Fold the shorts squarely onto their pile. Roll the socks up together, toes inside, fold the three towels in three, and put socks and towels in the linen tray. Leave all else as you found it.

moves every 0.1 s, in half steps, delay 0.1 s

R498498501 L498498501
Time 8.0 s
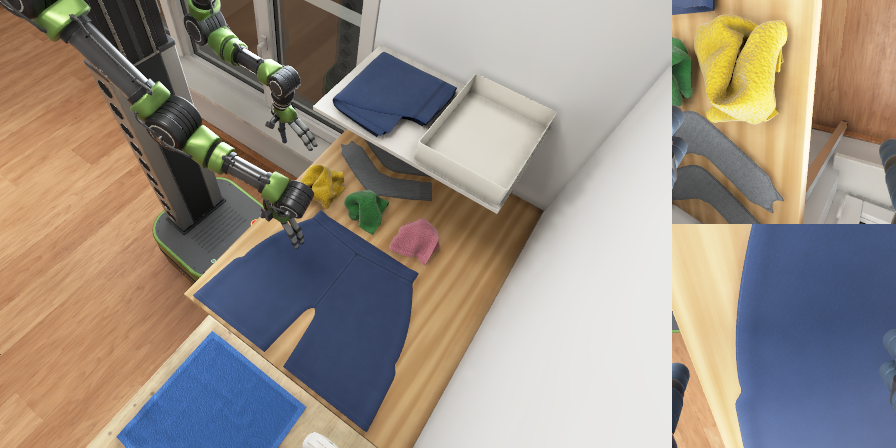C558 R474777415500600500577500436126t500425646i512574647m488574647e413692437 L483776501537588469433548556126t500575645i512426647m488426647e408712563

B503497500
B511489500
B521478500
B531468500
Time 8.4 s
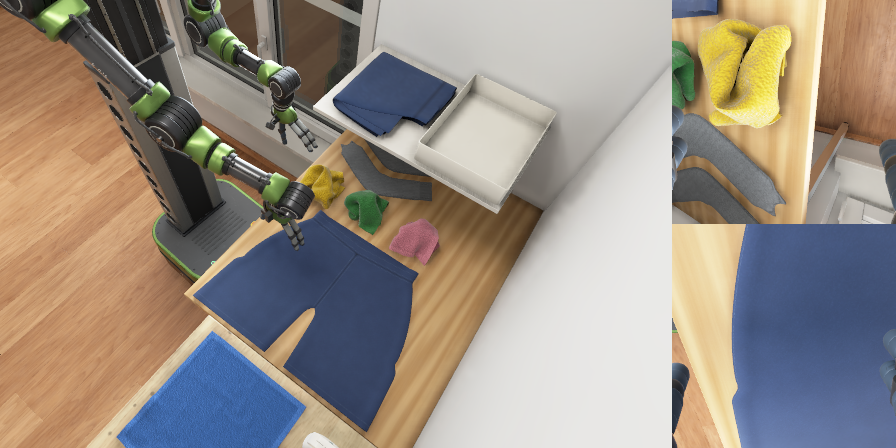C558 R475776410500600499577500436126t500425646i512574647m488574647e414692430 L484776496537588469433548556126t500575645i512426647m488426647e409712557

B537461499
B540459499
B539460499
L498500505 B534464499
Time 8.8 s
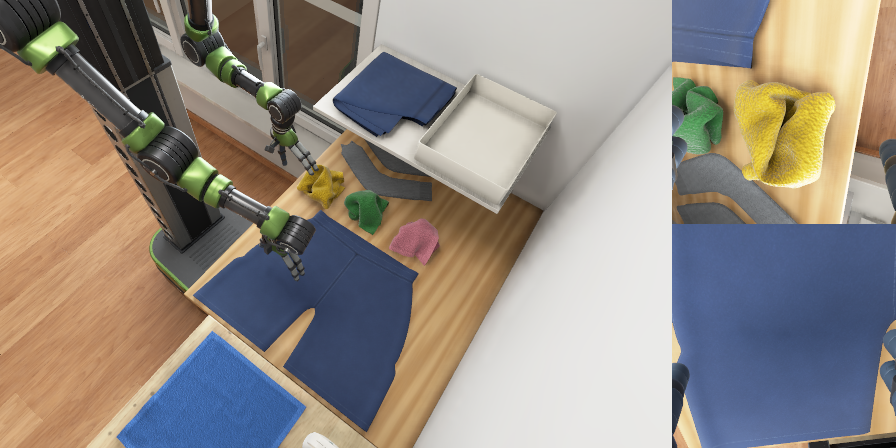C558 R477777382500600500576501436126t500425646i512574647m488574647e416692406 L485776468537588470433548557126t500575645i512426647m488426647e411712532

B527472500
B518482500
B507492500
hold
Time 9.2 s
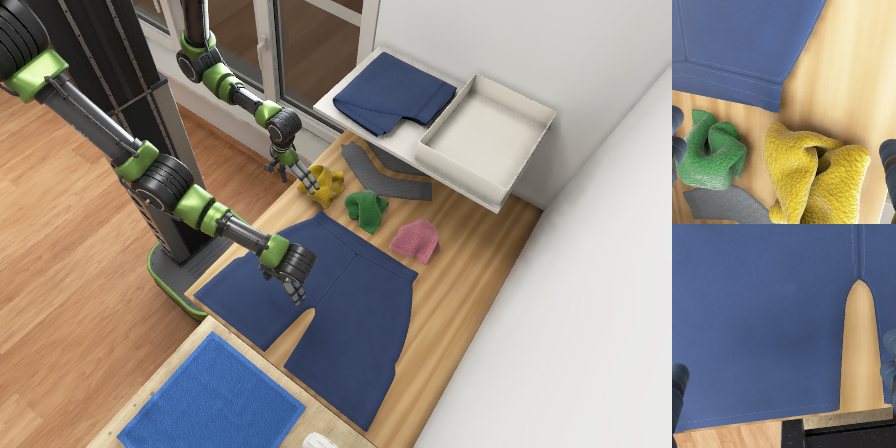C558 R477777370500600500576500436126t500425646i512574647m488574647e416693394 L486776456537588470433548557126t500575645i512426647m488426647e411712520

hold
hold
hold
hold
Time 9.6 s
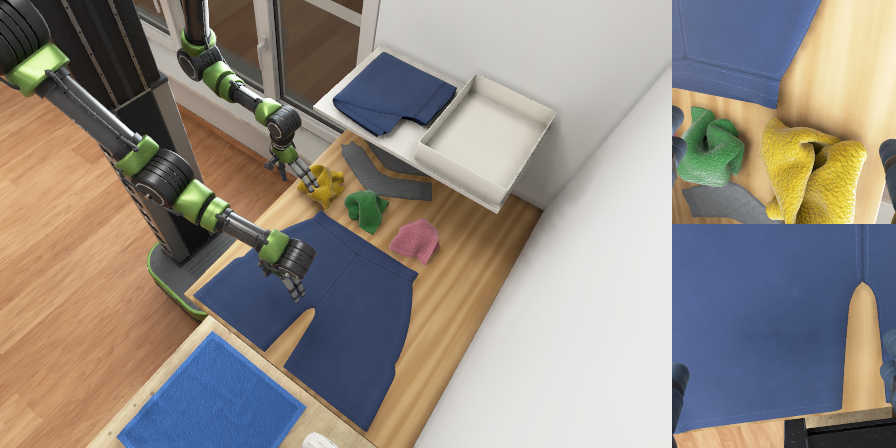C558 R477776373500600500576500436126t500425646i512574647m488574647e416692394 L486776458537588469433548556126t500575645i512426647m488426647e411712521

hold
hold
hold
hold
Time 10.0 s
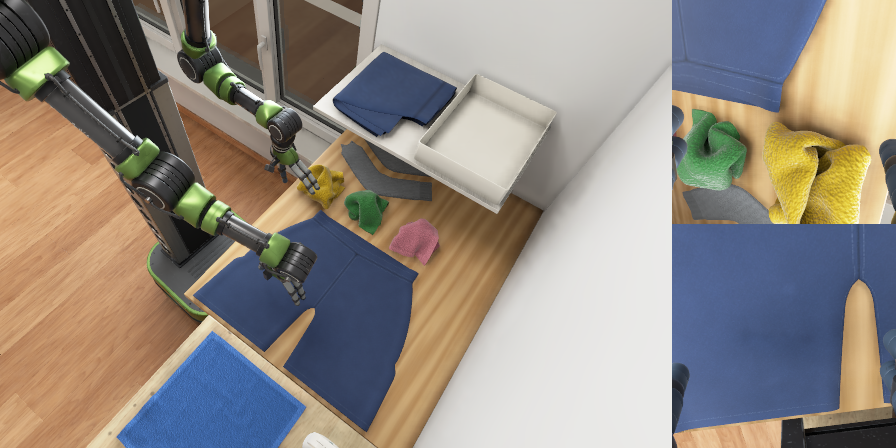C558 R477777371500600500576500436126t500425646i512574647m488574647e416692394 L486776457537588469433548557126t500575645i512426647m488426647e411712520

hold
hold
hold
R497504499500494496500t500503500i500497500m500497500 L501498497499506498500t500497500i500504500m500504500
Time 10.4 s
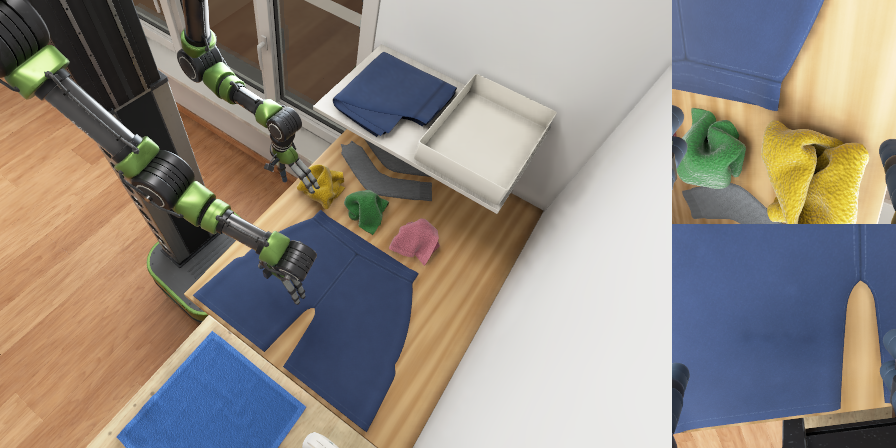C558 R477777372500600500576500436126t500425646i512574647m488574647e416692394 L486776458537588469433548556126t500575645i512426647m488426647e411712520

R496508500500486491500t500512500i500489500m500489500 L502498496500516496500t500488500i500512500m500512500
R495516503500478484500i500488500m500488500 L507496496499526494500t500488500i500512500m500512500
R497518502499470478500t500511499i500489499m500489499 L509496495498534492500t500489500i500511500m500511500
R496522500497466474500t500510499i500490499m500490499 L511494491497540490500t500489500i500511500m500511500
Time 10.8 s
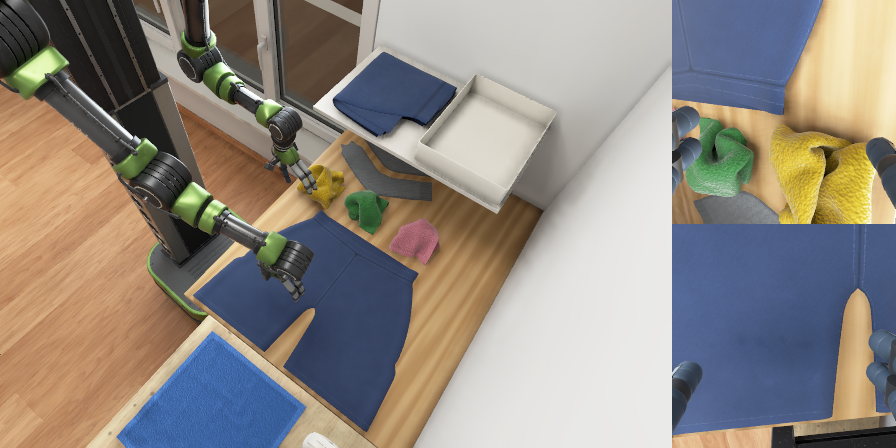C558 R477779372507600500583494444107t500437646i512561647m488561647e412695396 L487776457535587464442550564107t500563646i512439647m488439647e411712520

R496520500499464473500t500511500i500489500m500489500 L513494490497542490500t500489500i500511500m500511500
R496518500497462474500t500512500i500488500m500488500 L515494489498542488500t500489500i500511500m500511500
R494516501498460476500t500513500i500487500m500487500 L513496490499542489500t500489500i500511500m500511500
R490514503497460479500t500512500i500488500m500488500 L513496490500544488500t500489500i500511500m500511500
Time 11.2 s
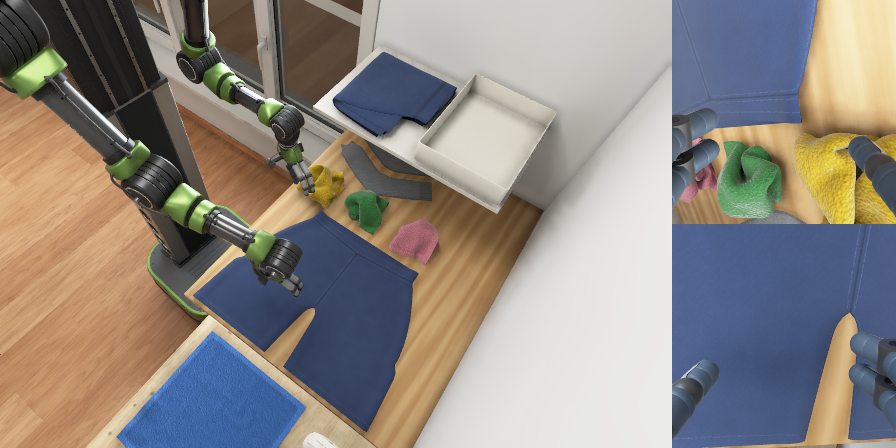C558 R477783372523597503592479466077t500453645i512546646m488546646e405701399 L490775454529584454465554576079t500549646i512453647m488453647e411712519

R486514503495460480500t500512500i500488500m500488500 L513494490501544490500t500489500i500511500m500511500
R484510504494460481500t500503500i500498500m500498500 L515494489503542489500t500489500i500511500m500511500
R481508506494458481500t500514498i500490499m500490499 L515494489503542489500t500496500i500503500m500503500
R479506507495458482500t500505500i500495500m500495500 L513494490503542489500t500485497i500512498m500512498
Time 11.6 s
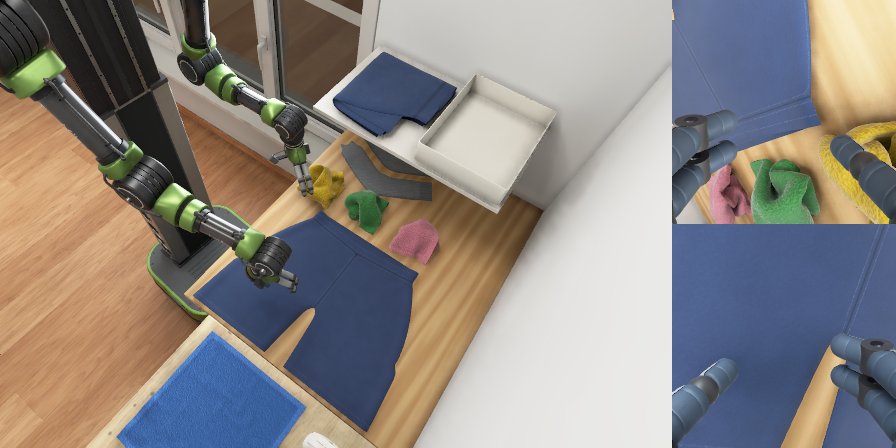C558 R475784372532595507594469486062t500461645i512539646m488539646e398706402 L492775453523583449485555582059t500538646i512463647m488463647e412713517

R474504508494458485500t500512498i500490499m500490499 L513494490504542491500t500497499i500502499m500502499
R473502509492458486500t500499501i500499501m500499501 L512494489506542490500t500486497i500511498m500511498
R471500510490456487500t500498501 L514494488507542489500t500504501i500498501m500498501
R468500509491456489500 L514494488507542489500
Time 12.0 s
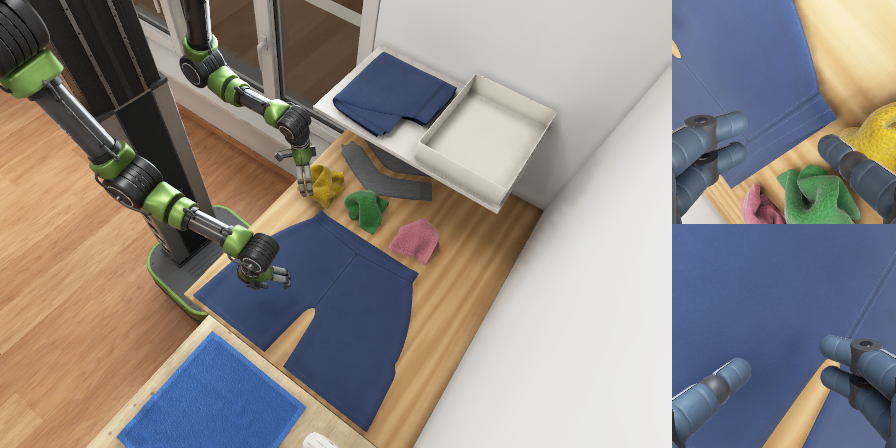C558 R471785374538592512591461511049t500467645i512533647m488533647e390709405 L494774451514584447509552585042t500529644i512470646m488470646e414713516

R466498508491456489500i500501500m500501500 L515494489507542489500
R463498507491456492500t500499500 L513494490508542491500
R461498508491456492500 L514494488508542491500
R459498509488456495500 L514494488510542490500
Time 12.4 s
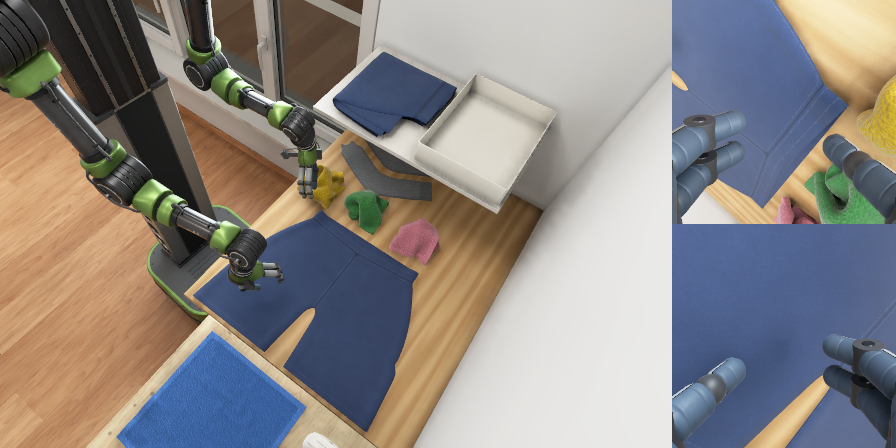C558 R466785375539590517583457536052t500465646i512534647m488534647e382712409 L497773449506585448533547582053t500535645i512466647m488466647e417714514

R457496509489456497500 L514494488512542489500
R454494508487456498500 L514494488512540489500
R453492506487458498500 L512494489513540490500
R450490505486458499500 L512494489513540490500
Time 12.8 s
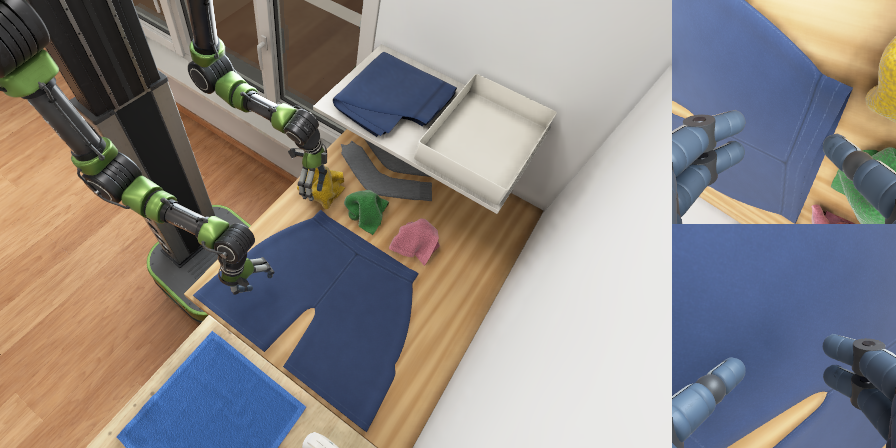C558 R458784376536591521570459558053t500465646i512534647m488534647e374714413 L499772447499589454554539574053t500535645i512466647m488466647e421715511

R449488504486456499500 L512492489513540490500
R447486505485456502500 L514492488515540489500
R446486503484458504500 L513494486516540488500
R445484501483458507500 L513494486516538488500
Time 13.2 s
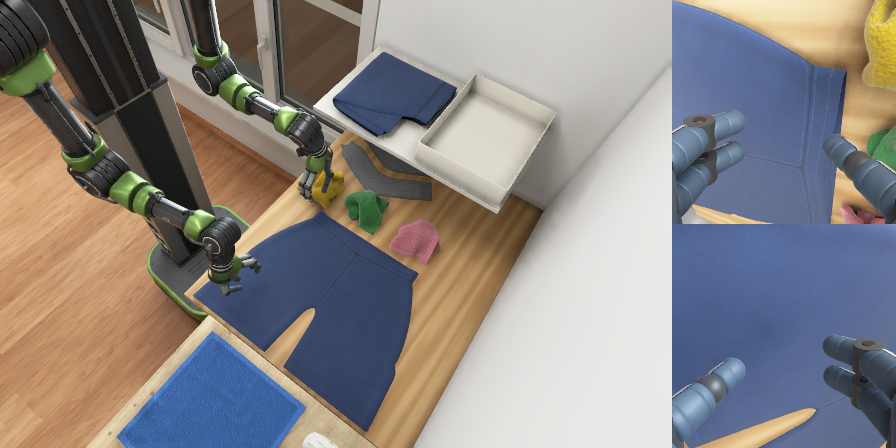C558 R450782377530593521553465577053t500465646i512534647m488534647e365715417 L501772445495592462572530562053t500535645i512466647m488466647e424715509

R444484499483458507500 L512494489516538488500
R442482499483458507500 L512494489517538490500
R441480497483458507500 L512494489517538490500
R440478495483460510500 L511494487519538489500
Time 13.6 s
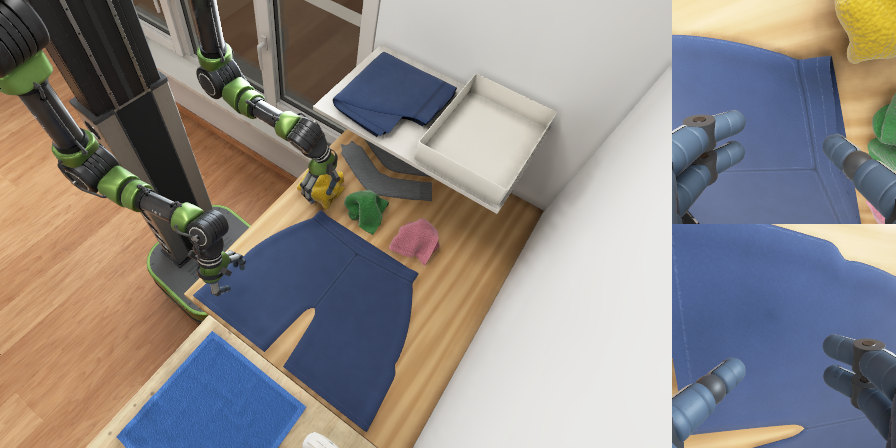C558 R439779376520596518531477592053t500465646i512534647m488534647e357716421 L504771443493597475588518545053t500535645i512466647m488466647e428715507

R440476492482460513500 L511494487519536489500
R440472492480462514500 L511494487521536488500
R439470491480462514500 L511494487521536488500
R438468489479462516500 L511494487521536488500
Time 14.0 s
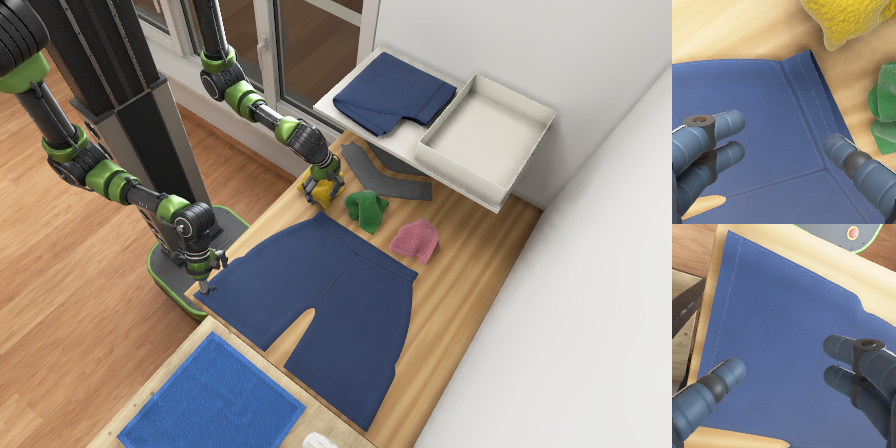C558 R430775374511599511513487598053t500465646i512534647m488534647e349715425 L506770441495599487595509529053t500535645i512466647m488466647e431716504

R440466488479464516500 L511494487521534488500
R448470490482468513500 L508494491517530490500
R458476492487474510500 L507496492514524492500
R474486494492484507500 L502496496509514495500
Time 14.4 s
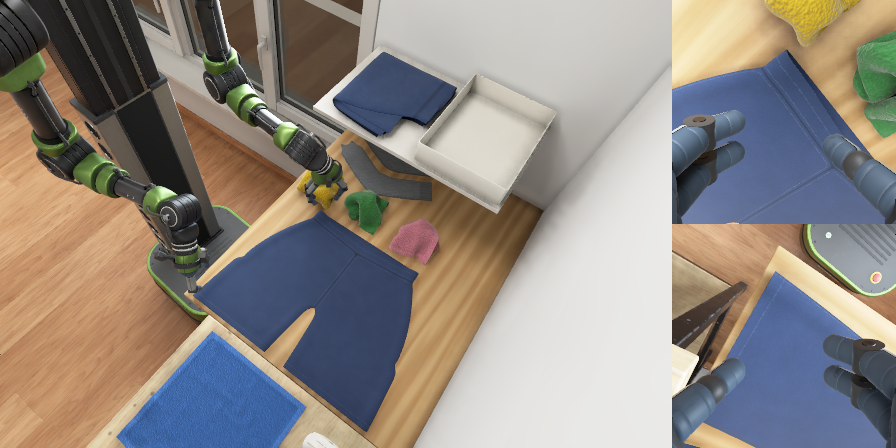C558 R421770372501600502494498600053t500465646i512534647m488534647e342714428 L508770439499600498599501512053t500535645i512466647m488466647e433716502

L502498499
R496496500
hold
hold
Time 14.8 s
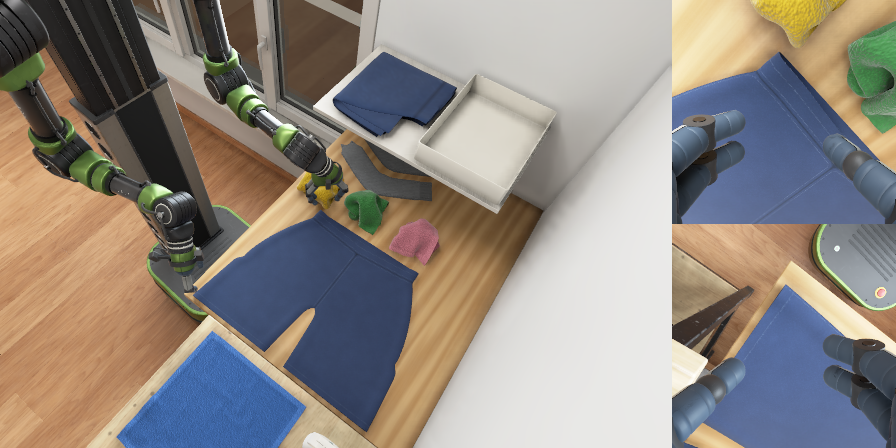C558 R420769371500600500491500600053t500465646i512534647m488534647e342713429 L508769439500600500600500509053t500535645i512466647m488466647e433715501

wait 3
R498500504 L497498502
hold
L497498502
hold
hold
R498502501 L498502501
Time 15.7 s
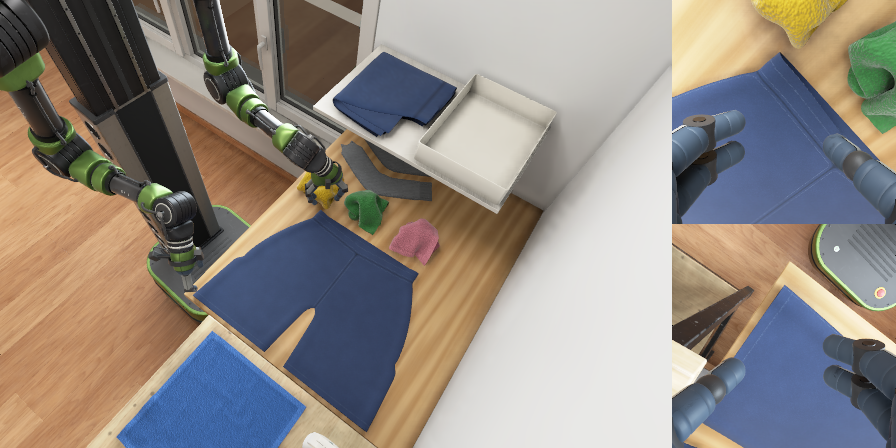C558 R420769372500600500491500600053t500465646i512534647m488534647e341713429 L508769439500600500600500509053t500535645i512466647m488466647e433716502

R498514501e500516500 L498514501e500516500
R498532501e500534500 L498532501e500534500
R498550501e500548500 L498550501e500548500
R498564501e500552500 L498564501e500552500
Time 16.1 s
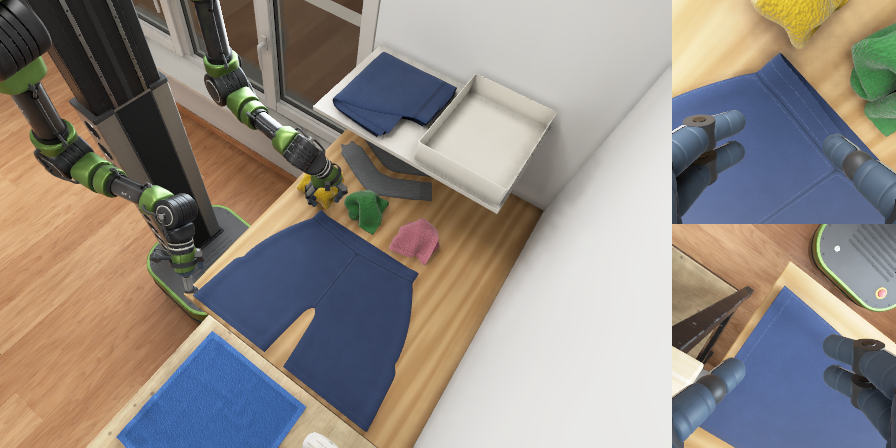C558 R420774372500600500491500600053t500465646i512534647m488534647e341718429 L508774439500600500600500509053t500535645i512466647m488466647e433720502

R498560501e500552500 L498560501e500552500
R498556501e500552500 L499556503e500552500
R498548501e500552500 L499550503e500552500
R498548501e500552500 L499550503e500552500
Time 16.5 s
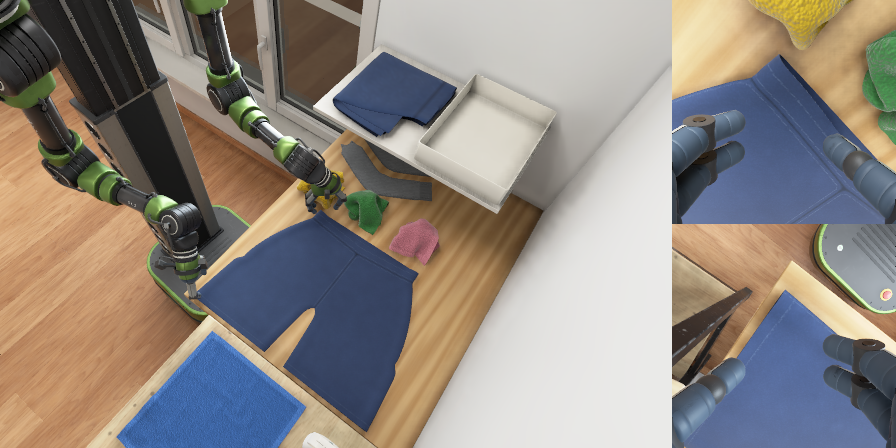C558 R419784372500600500491500600053t500465646i512534647m488534647e341726429 L508784439500600500600500509053t500535645i512466647m488466647e433728502

R498544501e500552500 L498544501e500552500
R499534503e500548500 L498534501e500548500
hold
hold
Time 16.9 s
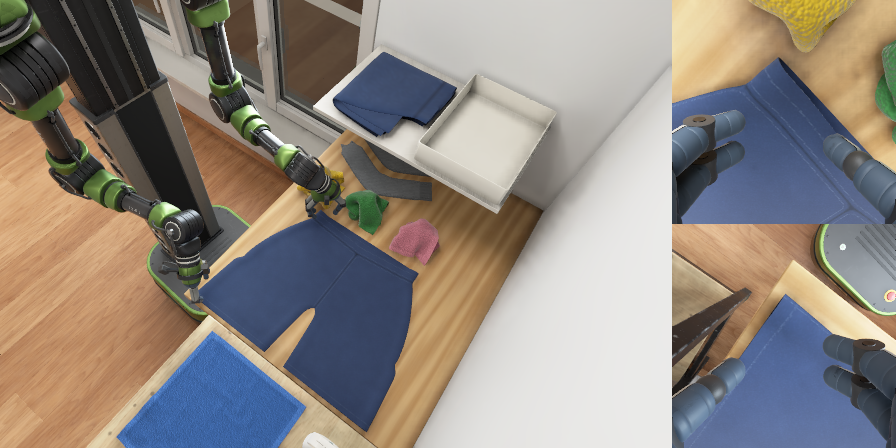C558 R420790372500600500491500600053t500465646i512534647m488534647e341734429 L508790439500600500600500509053t500535645i512466647m488466647e433736502

R498502501
hold
hold
hold
R503504501 L498504501
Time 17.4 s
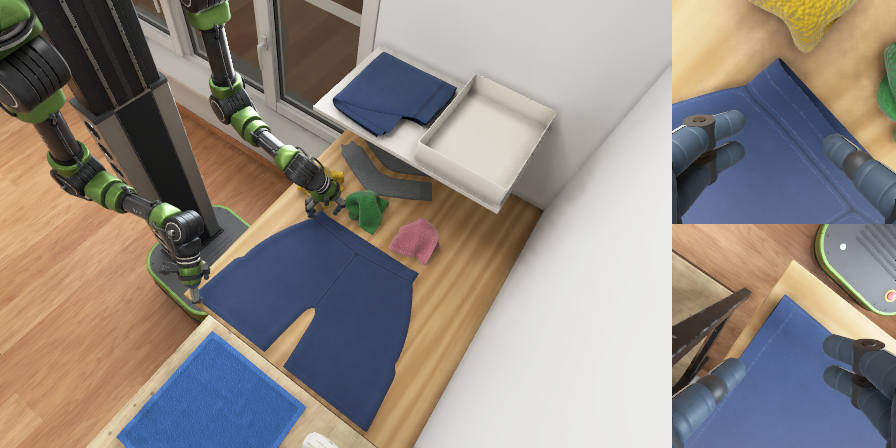C558 R419791372500600500491500600053t500465646i512534647m488534647e341734429 L508791439500600500600500509053t500535645i512466647m488466647e433737502

R505510501 L496508500
R509516504 L493516499
R512522505 L491522500
R515526505499500498500 L491528500
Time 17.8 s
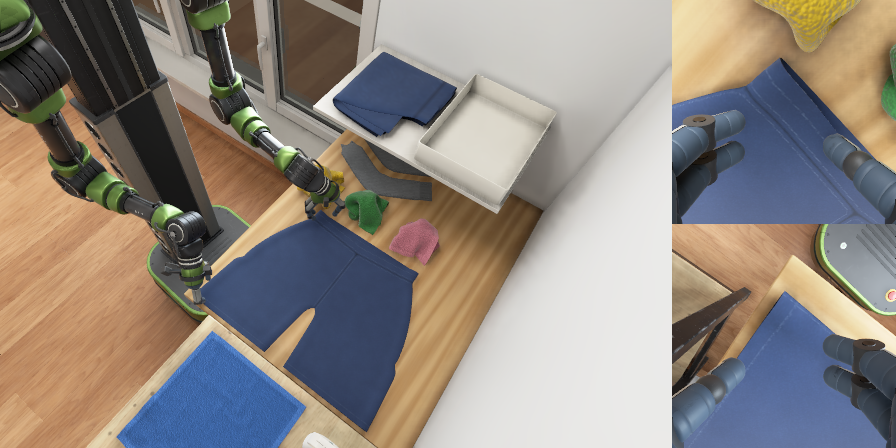C558 R421793372500600500491500600053t500465646i512534647m488534647e342735428 L507793439500600500600500509053t500535645i512466647m488466647e432737502

R515528505 L491530500
R514528504 L493530499500502500500
R511530503 L493530499
R506532503 L494530501
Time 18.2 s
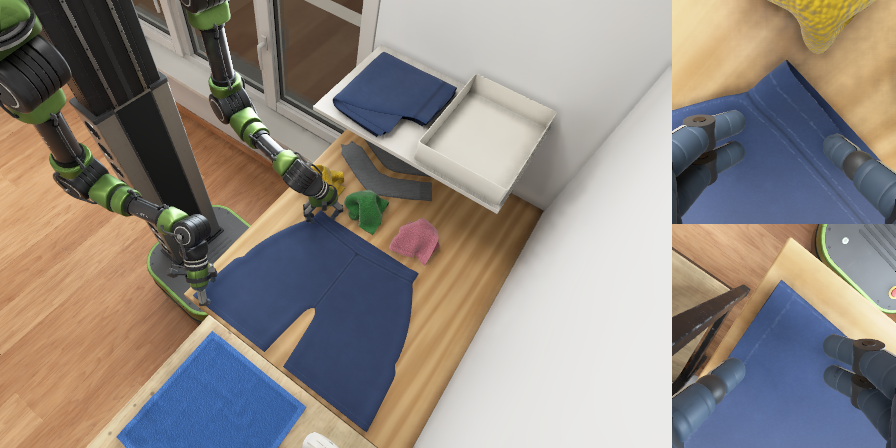C558 R423798373500600500491500600053t500465646i512534647m488534647e344735427 L506798439500600500600500509053t500535645i512466647m488466647e432737502

R502532503 L496530500
R499528503 L498528501
R498520501 L498522501
R498512501
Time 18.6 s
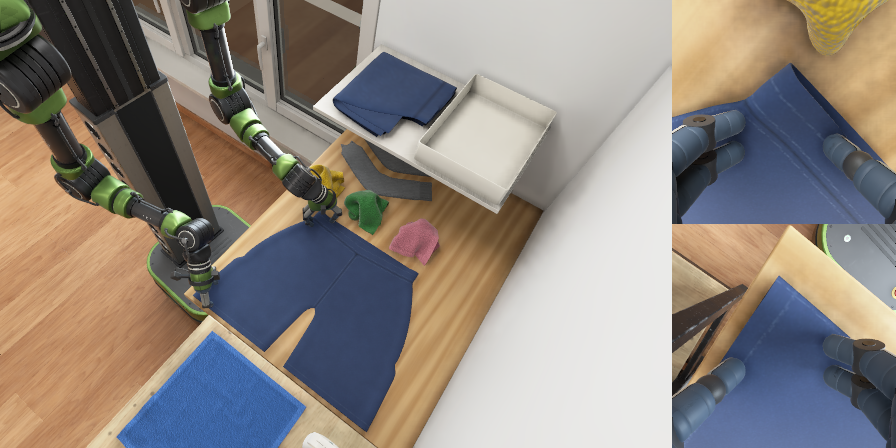C558 R424803373500600500491500600053t500465646i512534647m488534647e344735427 L505803439500600500600500508053t500535645i512466647m488466647e432737502

hold
hold
hold
R498504501 L500504500
R498506501 L500506500
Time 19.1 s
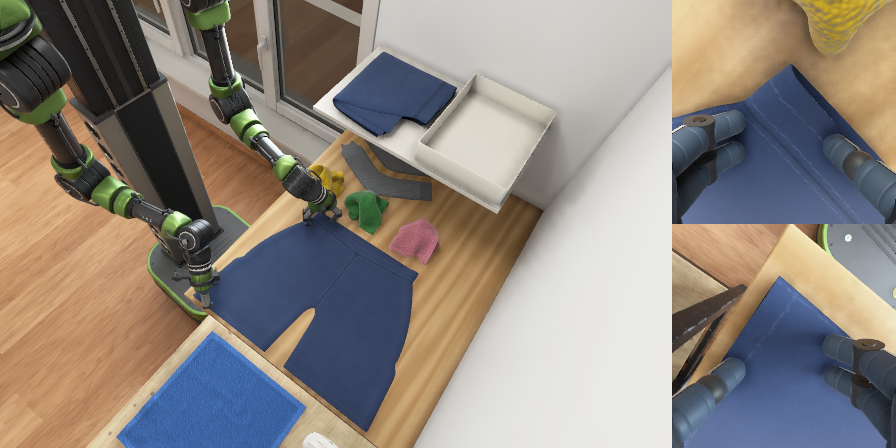C558 R424804373500600500491500600053t500465646i512534647m488534647e344735427 L505804439500600500600500508053t500535645i512466647m488466647e432737502

R500506500 L500506500
hold
hold
hold
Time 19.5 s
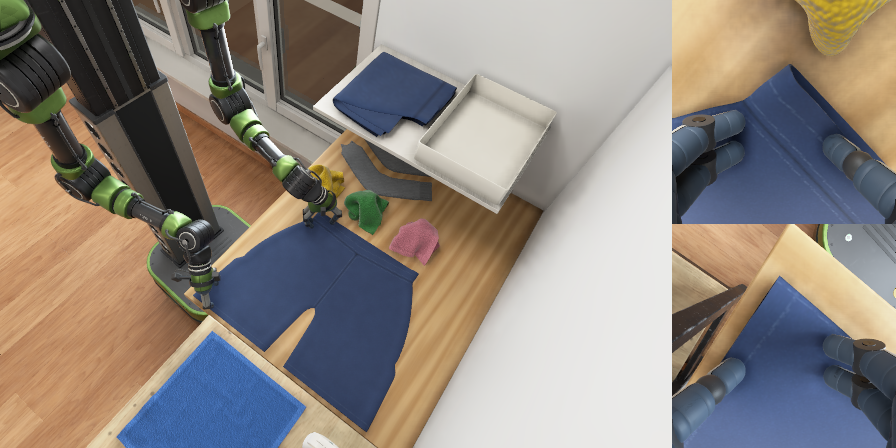C558 R424804373501600500491500600053t500465645i512534647m488534647e345735426 L506804439500600500600500508053t500535645i512466647m488466647e432737502

Rt500505500i500495500m500495500 Lt500495500i500505500m500505500
hold
Lm500505500
Rt500505500i500495500m500495500 Lt500495500i500505500m500505500
Rt500505500i500495500m500495500 Lt500495500i500505500m500505500
Rt500505500i500495500m500495500 Lt500495500i500505500m500505500
Rt500505500i500495500m500495500 Lt500495500i500505500m500506500
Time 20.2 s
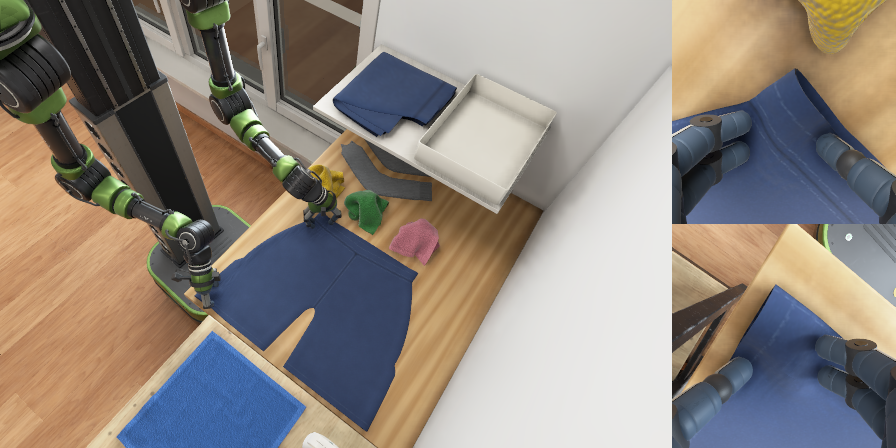C558 R424804373501600500491500600039t500472646i512527647m488529647e345735426 L506804438500600500600500508041t500529646i512471647m488471647e433737502

Rt500505500i500495500m500495500 Lt500495500i500506500m500506500
Rt500505500i500495500m500495500 Lt500495500m500506500
Rt500505500i500495500m500495500 Lt500495500i500506500m500506500
Rt500505500i500494500m500495500 Lt500495500i500506500m500507500
Rt500505500i500494500m500494500 Lt500495500i500506500
Rt500505500i500494500m500494500 Lt500494500i500507499m500507499
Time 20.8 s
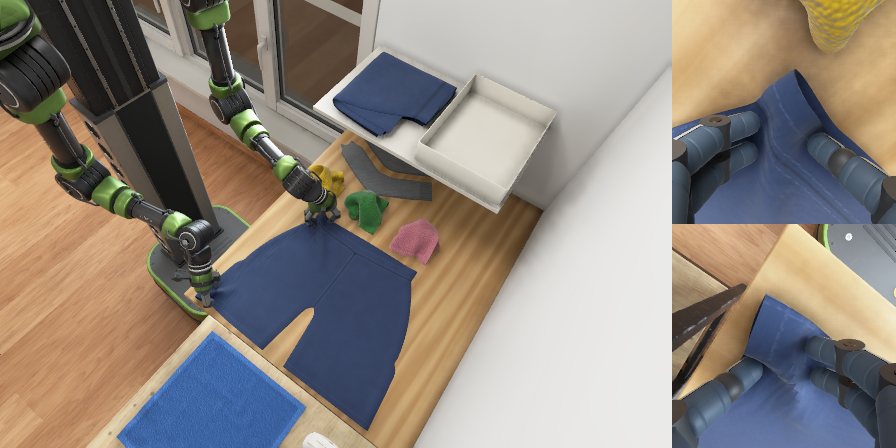C558 R424804373501600500491500600028t500478646i512521647m488524647e345735426 L506804438500600500600500508031t500524646i512476647m488476648e433737502

Rt500505500i500494500m500494500 Lt500494500i500507499m500508499
Rt500505500i500494500m500494500 Lt500494500i500507499
Rt500505500i500494500m500494500 Lt500494500i500506500m500507500
Rt500505500i500493499m500493499 Lt500494500i500505500m500506500
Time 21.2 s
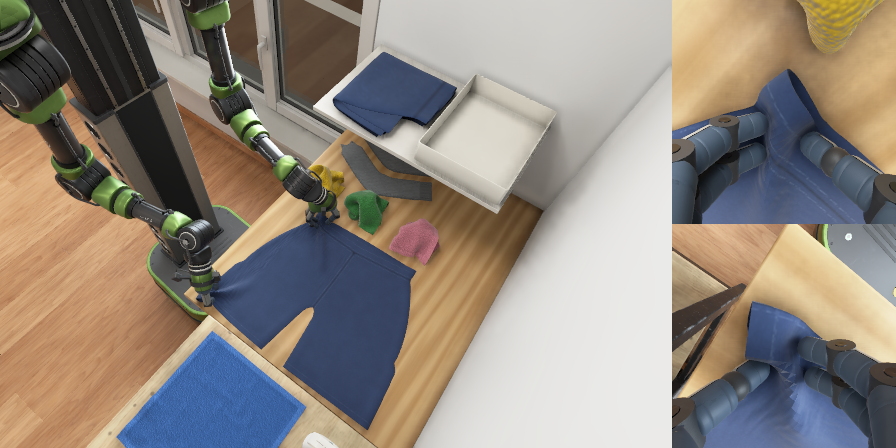C558 R424804373501600500491500600019t500483646i512517647m488520647e345735426 L506804438500600500600500508020t500519646i512482647m488482647e433737502

Rt500505500i500493499m500493499 Lt500494500i500506500m500506500
Rt500505500i500493499m500493499 Lt500493499i500507499m500507499
Rt500505500i500494500 Lt500493499i500507499m500507499
Rt500505500i500495500m500494500 Lt500493499i500507499m500507499
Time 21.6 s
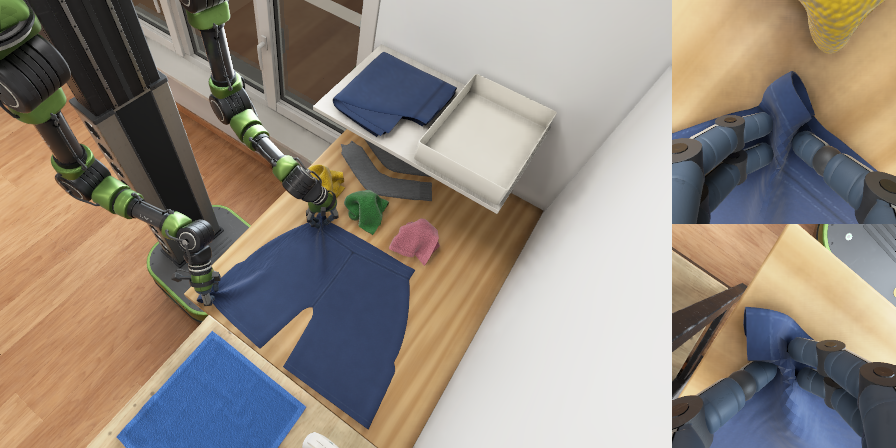C558 R424804373501600500491500600008t500488646i512510647m488515647e345735426 L506804438500600500600500508010t500513646i512485647m488487647e433737502

Rt500505500i500494500m500494500 Li500507499m500507499
R497506502t500505500i500493500m500494500 Lt500495500i500502499m500507499
Rt500506500i500493499m500493499 Lt500495500m500507499
Rt500506500i500495499m500492499 Lt500499499i500503499m500503499
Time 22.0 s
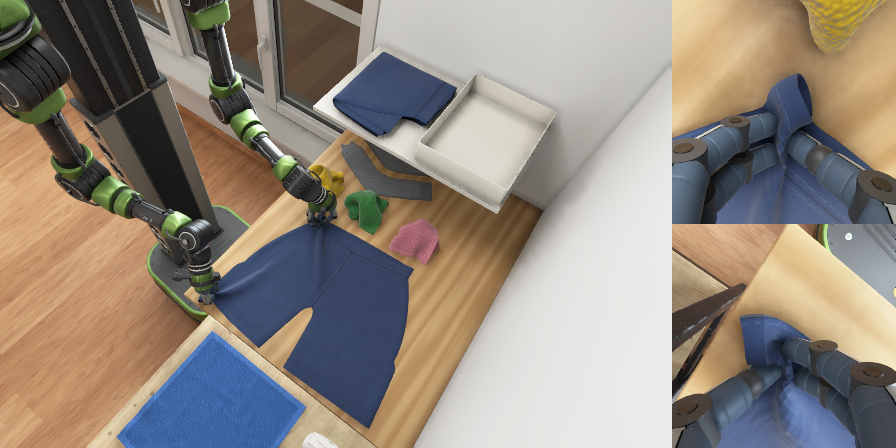C558 R424804373501600500491500600001t500492646i512507648m488512648e345735426 L506804438500600500600500508004t500509646i512487647m488490648e433737502

Rt500501499i500498498 Lt500488494i500512496m500512495
Rm500492499 Lt500477486i500521491m500521489
Rt500514493i500487494m500488494 Lt500470480i500526487m500527485
Rt500525487i500479490m500480490 Lt500473482m500526486
Rt500532479i500472485m500474485
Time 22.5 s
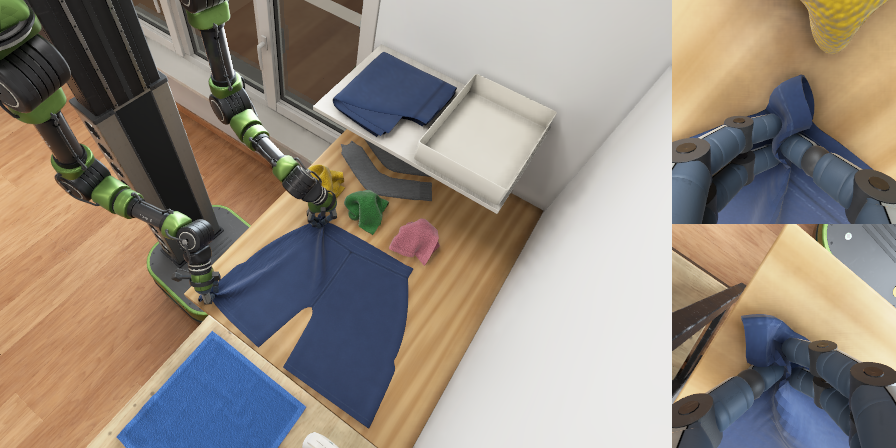C558 R424804373501600500491500600000t500494645i512507647m488508647e345735426 L505804438500600500600500508000t500505644i512491646m488492647e432737502

Rt500531480
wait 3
R498496504 L497496502
R498488508 L494488501
R495472512 L489480501
R495458515 L486472503
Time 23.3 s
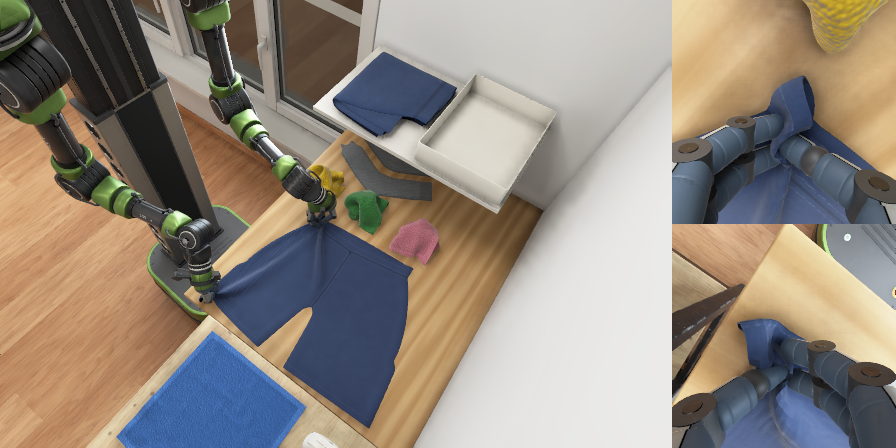C558 R424802374500600500491500600000t500495645i512506647m488508647e344735427 L505803438500600500600500508000t500505644i512491646m488492647e432737502

R492448518 L481468506
R489446518 L479468507
R488448519 L477470508
R485448518 L476472511
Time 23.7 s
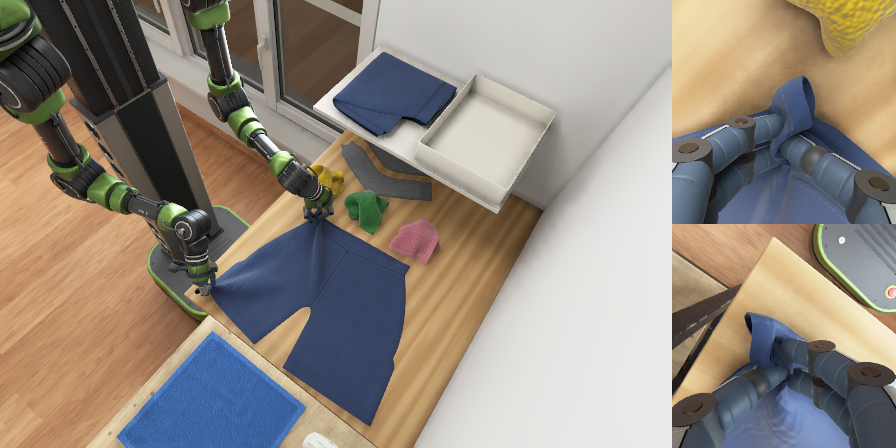C558 R423794376501600500491500600000t500495645i512506647m488508647e341735427 L502798439500600500600500508000t500505644i512491646m488492647e430737505

R483450519 L476476514
R483448519 L475476517
R483448519 L473476518
R483448519 L473476518
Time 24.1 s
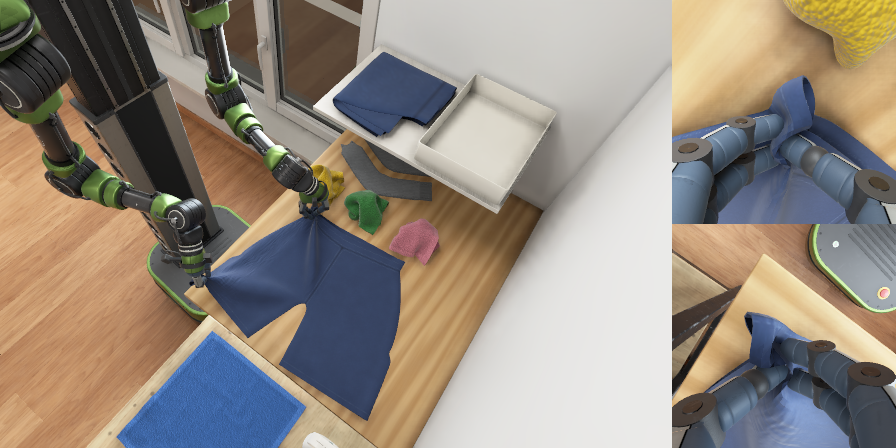C558 R420785379501600500491500600000t500495645i512506647m488508647e337734428 L498794441500600500600500508000t500505644i512491646m488492647e427737508

R484448516 L473476518
R487446514 L473476518
R490444510 L475474517
R493444508 L477474516
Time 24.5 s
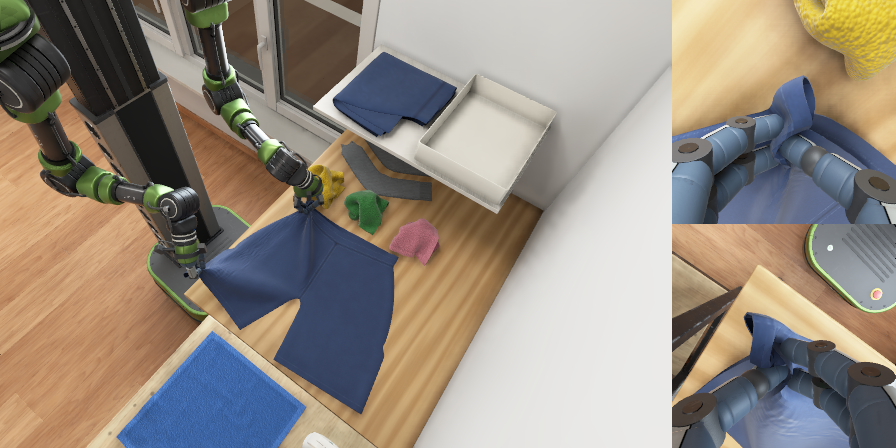C558 R418776382501600500491500600000t500495645i512506647m488508647e336733428 L493790444500600500600500508000t500505644i512491646m488492647e425736512

R496444505 L479472516
R498444504 L479470516
R498444501 L479468516
R500444500 L480468514
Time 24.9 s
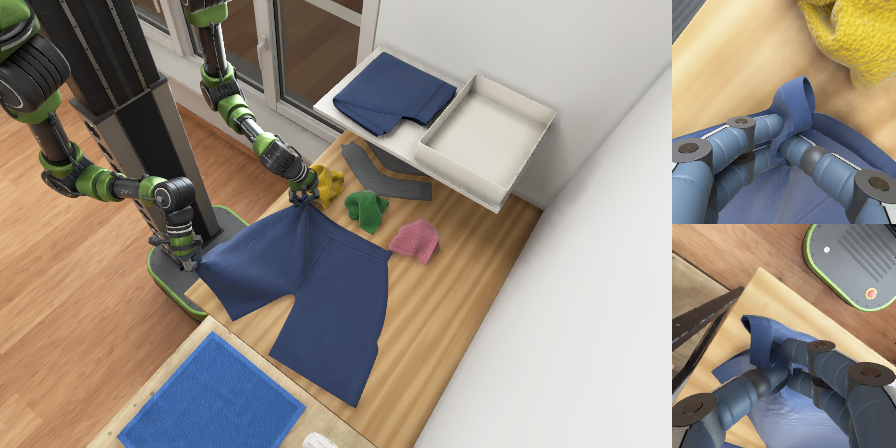C558 R418767382501600500491500600000t500495645i512506647m488508647e337734427 L490785446500600500600500508000t500505644i512491646m488492647e423736515

R500442500 L482468513
R502444499 L483468514
R502442499 L485468513
R503444498 L485468513
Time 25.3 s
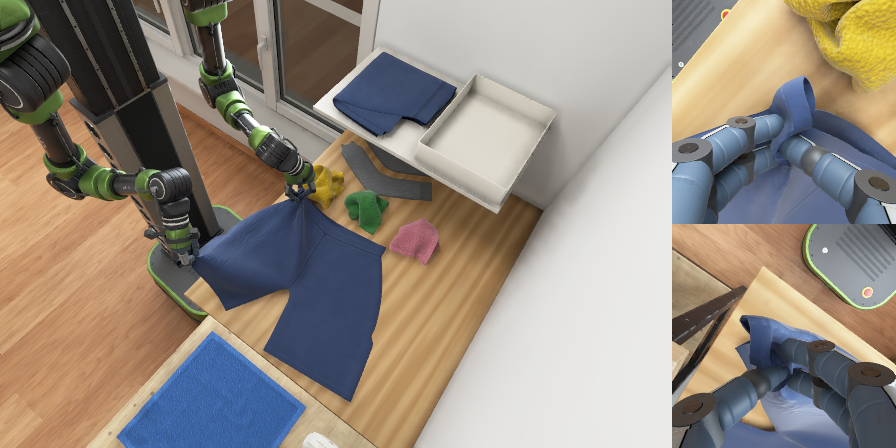C558 R418758382501600500491500600000t500495645i512506647m488508647e341735426 L487780448500600500600500508000t500505644i512491646m488492647e421735517

R503452498 L487472510
R503464498 L491478508
R500478500 L494486506
hold
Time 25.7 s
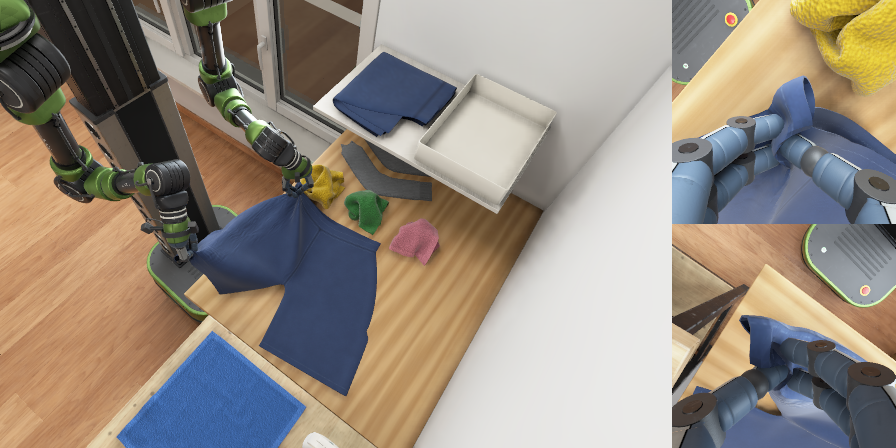C558 R419751381501600500491500600000t500495645i512506647m488508647e345735425 L486776449500600500600500508000t500505643i512491646m488492647e421735519

R498494501
L498498501
hold
hold
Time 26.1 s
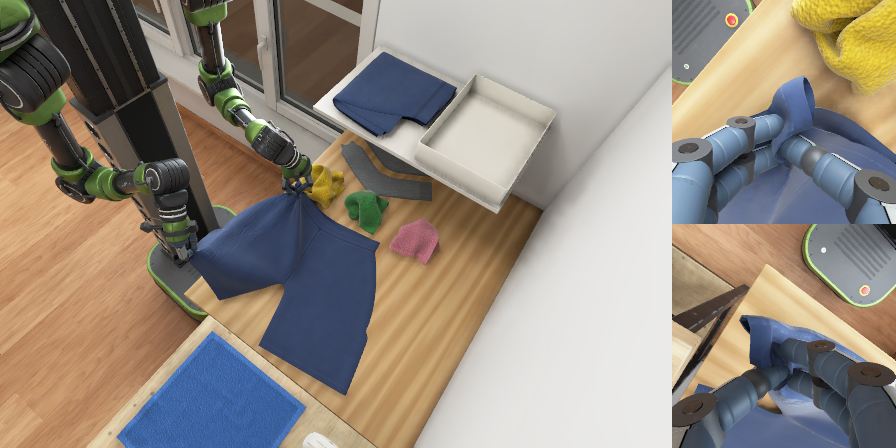C558 R419751381500600500491500600000t500495645i512506647m488508647e345735425 L486776450500600500600500508000t500505644i512491646m488492647e421735519

hold
hold
hold
hold
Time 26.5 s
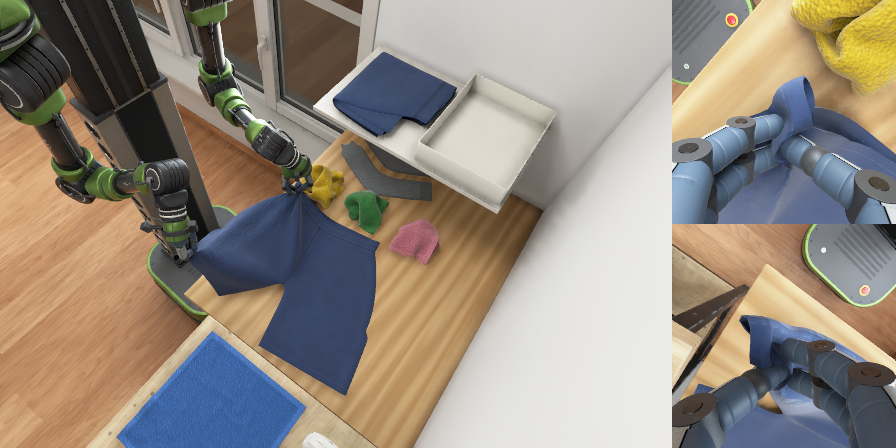C558 R419751381500600500491500600000t500495645i512506647m488508647e345735425 L486776450500600500600500508000t500505643i512491646m488492647e421735519

hold
hold
hold
hold
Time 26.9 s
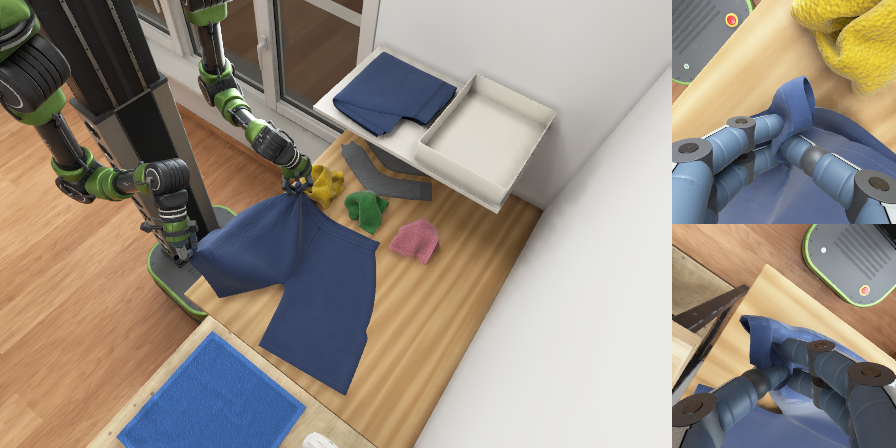C558 R419751381500600500491500600000t500495645i512506647m488508647e345735425 L486776450500600500600500508000t500505643i512491646m488492647e421735519

hold
hold
hold
hold
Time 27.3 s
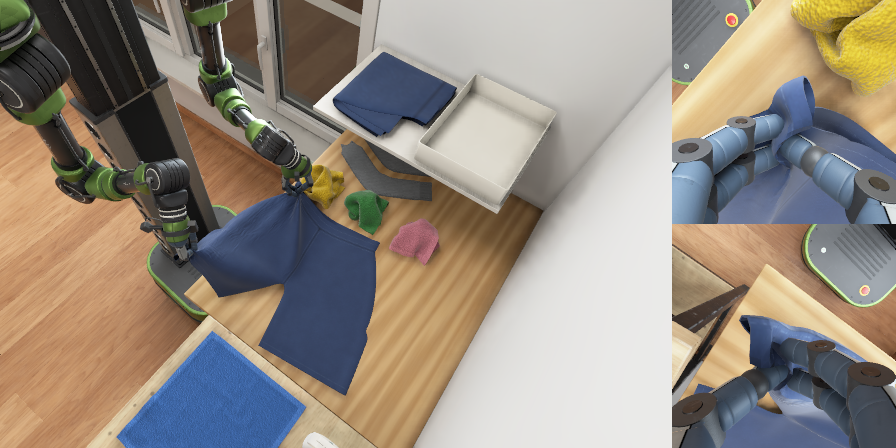C558 R419751381500600500491500600000t500495645i512506647m488508647e345735425 L486776450500600500600500508000t500505643i512491646m488492647e421735519

hold
hold
B508500500
B521500500
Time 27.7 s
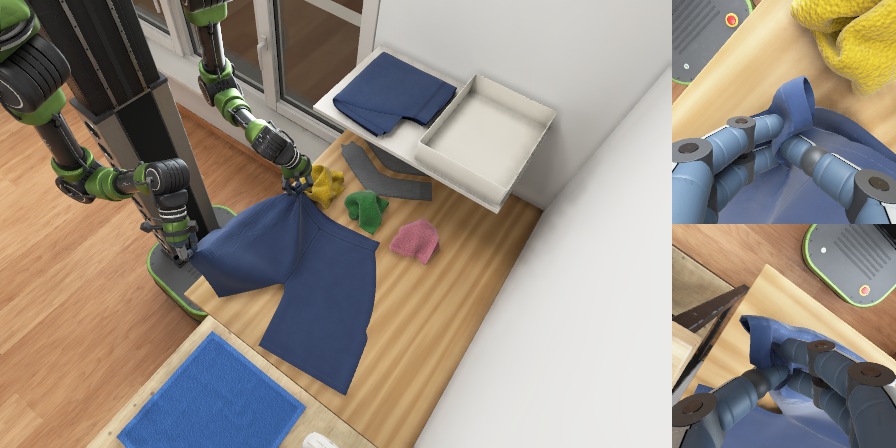C558 R419750381501600500491500600000t500495645i512506647m488508647e346735424 L486775449500600500600500508000t500505643i512491646m488492647e422735518

B534500500
B540500500
B539500500
B529500500
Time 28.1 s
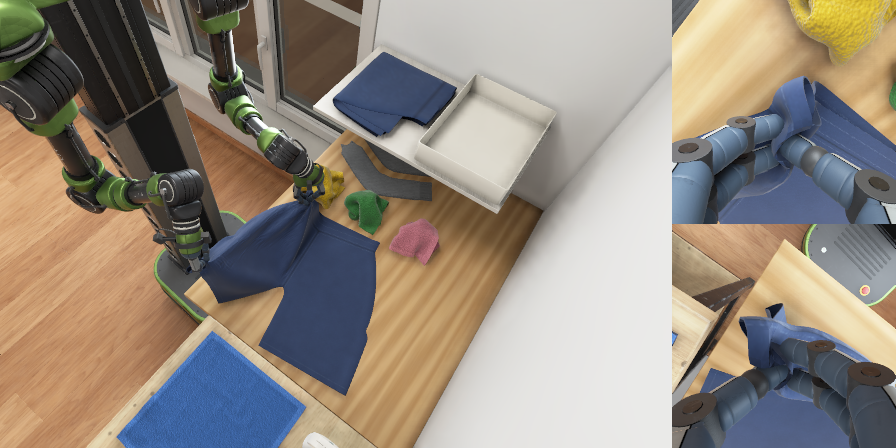C558 R432751370500600500491500600000t500495645i512506647m488508647e358736414 L499776438500600500600500508000t500505643i512491646m488492647e434735508

B513500500
hold
hold
hold
